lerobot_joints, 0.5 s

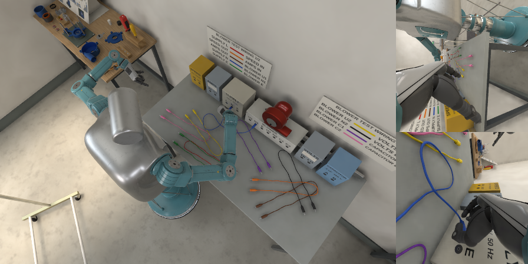R joints 47 31 -50 87 62 -47 -69, 586 -114 50, 62 0 -79, 0 100 0, 9, tips 18 30 107, 18 64 107, 6 44 68. L joints -15 69 24 96 122 -83 -133, 380 424 145, 58 -27 -77, 42 91 0, 72, tips 15 12 123, 15 -105 124, 6 -44 74. Torso joints 351. Base. Camera 24 -578 1358, 23 35 -91, 69 -72 -11
{"right_j1.pos": 47.3, "right_j2.pos": 31.0, "right_j3.pos": -49.6, "right_j4.pos": 87.0, "right_j5.pos": 62.5, "right_j6.pos": -46.5, "right_j7.pos": -68.9, "right_grip.pos": 10, "right_thumb_x.pos": 18.3, "right_thumb_y.pos": 29.6, "right_thumb_z.pos": 106.6, "right_index_x.pos": 17.9, "right_index_y.pos": 63.6, "right_index_z.pos": 107.2, "right_middle_x.pos": 6.5, "right_middle_y.pos": 44.5, "right_middle_z.pos": 68.4, "left_j1.pos": -15.0, "left_j2.pos": 69.5, "left_j3.pos": 24.1, "left_j4.pos": 96.0, "left_j5.pos": 122.3, "left_j6.pos": -82.6, "left_j7.pos": -133.1, "left_grip.pos": 75, "left_thumb_x.pos": 15.2, "left_thumb_y.pos": 12.2, "left_thumb_z.pos": 123.0, "left_index_x.pos": 15.5, "left_index_y.pos": -105.4, "left_index_z.pos": 123.8, "left_middle_x.pos": 6.1, "left_middle_y.pos": -44.0, "left_middle_z.pos": 74.1, "t1.pos": 350.6, "forward.pos": 0.0, "left.pos": 0.0, "turn_left.pos": 0.0}

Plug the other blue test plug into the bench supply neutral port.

{"right_j1.pos": 47.3, "right_j2.pos": 31.0, "right_j3.pos": -49.6, "right_j4.pos": 86.9, "right_j5.pos": 62.5, "right_j6.pos": -46.5, "right_j7.pos": -69.0, "right_grip.pos": 2, "right_thumb_x.pos": 17.1, "right_thumb_y.pos": 34.6, "right_thumb_z.pos": 106.6, "right_index_x.pos": 18.0, "right_index_y.pos": 59.1, "right_index_z.pos": 107.8, "right_middle_x.pos": 6.5, "right_middle_y.pos": 43.4, "right_middle_z.pos": 73.5, "left_j1.pos": -15.0, "left_j2.pos": 69.5, "left_j3.pos": 24.1, "left_j4.pos": 96.0, "left_j5.pos": 122.3, "left_j6.pos": -82.6, "left_j7.pos": -133.0, "left_grip.pos": 75, "left_thumb_x.pos": 15.2, "left_thumb_y.pos": 12.0, "left_thumb_z.pos": 123.1, "left_index_x.pos": 15.9, "left_index_y.pos": -105.7, "left_index_z.pos": 124.2, "left_middle_x.pos": 6.1, "left_middle_y.pos": -43.9, "left_middle_z.pos": 74.0, "t1.pos": 350.6, "forward.pos": 0.3, "left.pos": -0.1, "turn_left.pos": 0.0}
